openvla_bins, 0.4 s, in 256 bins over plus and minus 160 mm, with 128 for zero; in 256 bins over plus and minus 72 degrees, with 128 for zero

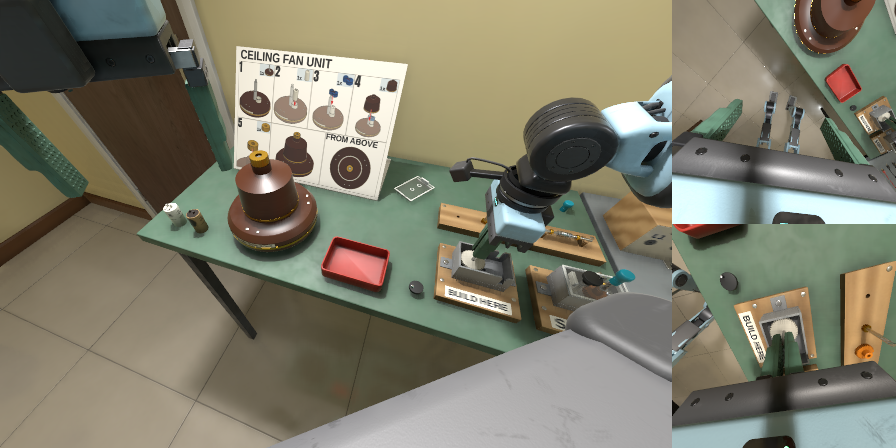R 253 44 436, -1 66 75, 32 -71 63, 4. L -161 -50 217, 0 66 75, 95 -22 20, 110. Base. Camera 440, 0 -66 -75

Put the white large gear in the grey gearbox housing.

128 132 132 128 128 128 0 128 128 128 128 128 128 255 128 128 128
